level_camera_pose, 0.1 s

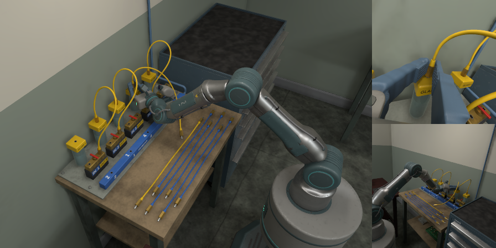R -206 894 1164, -59 0 81, 81 -1 59, 12. Base. Camera 1051, 2 70 71, 100 -3 0
R449724541441500581581499559012 B500500500

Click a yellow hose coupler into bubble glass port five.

R449730541441503581581498559007
